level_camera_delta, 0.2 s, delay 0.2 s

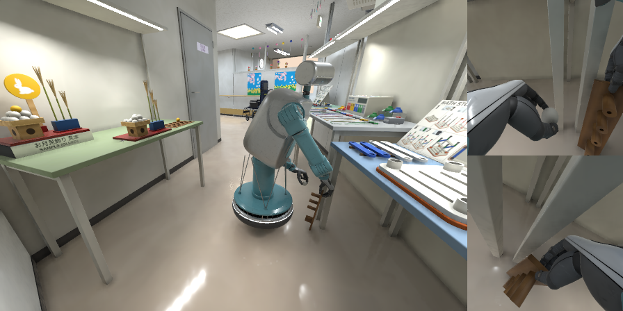R 615 698 1015, -26 94 22, 82 33 -47, 7, tips 16 38 124, 22 60 125, 5 59 125. L 557 708 1184, 19 83 -53, -95 2 -31, 19, tips 15 -24 124, 15 -70 126, 7 -45 63. Base. Camera 1036, -1 37 93, 100 1 0

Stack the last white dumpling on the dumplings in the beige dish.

R502500499498496498493t503529486i498483493m500488495 L500500500500500500485t501490498i501510498m500500500 B500500500
